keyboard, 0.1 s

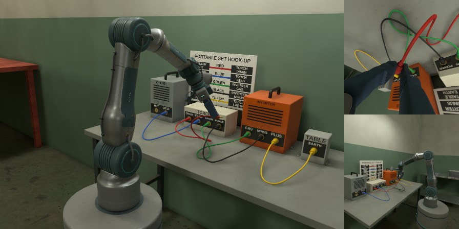R 204 365 1221, 52 85 4, 3 -7 100, 13. Base. Camera 1405, 1 29 96, 100 -2 0

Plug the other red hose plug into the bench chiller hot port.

> a16 r2 w18 q2 x13
